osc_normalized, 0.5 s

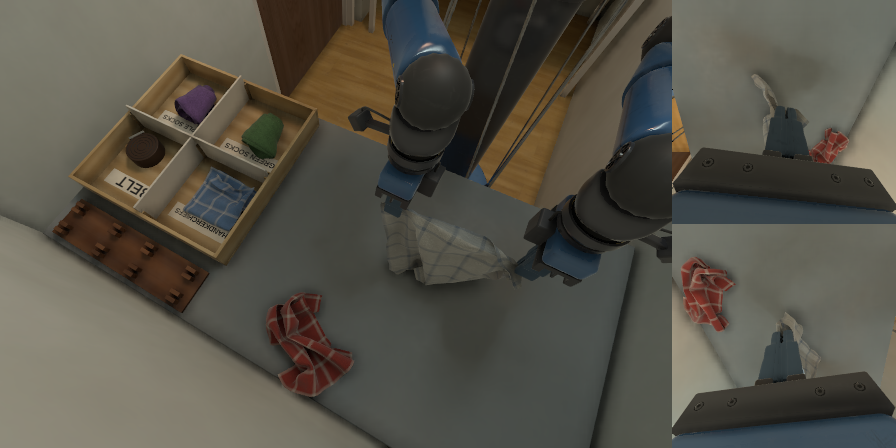R 426 -43 232, 13 0 -99, -99 0 -13, 2. L 424 174 236, 13 0 -99, 99 1 13, 2. Base. Camera 664 9 731, -30 -22 -93, -50 86 -4

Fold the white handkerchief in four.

[-0.272, -0.015, 0.229, 0.007, -0.093, 0.001, 1.00, -0.265, 0.024, 0.211, -0.003, -0.095, -0.004, 1.00, 0.000, 0.000, 0.000]
